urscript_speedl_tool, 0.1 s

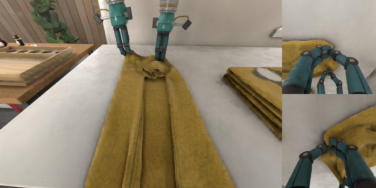R 84 163 413, -3 100 -8, -31 -8 -95, 0, tips 0 -9 146, 12 7 147, -12 6 146. L -56 138 414, 13 99 5, 5 -5 100, 0, tips 0 7 146, 12 -6 146, -12 -6 146. Base. Head 3 42. Camera 184, 0 67 74, 100 0 0

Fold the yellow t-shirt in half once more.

speedl(in_tool([0.006, 0.014, -0.085, 0.15, -0.13, -0.10]), a=5) # right
rq_move(255) # right
set_thumb([0.000, 0.000, 0.000]) # right
set_index([0.000, 0.000, 0.000]) # right
set_middle([0.000, 0.000, 0.000]) # right
speedl(in_tool([-0.005, -0.008, -0.042, 0.00, 0.00, 0.00]), a=5) # left
rq_move(255) # left
set_thumb([0.000, 0.000, 0.000]) # left
set_index([0.000, 0.000, 0.000]) # left
set_middle([0.000, 0.000, 0.000]) # left
set_base([0.000, 0.000, 0.00])
set_head([0.00, 0.00])
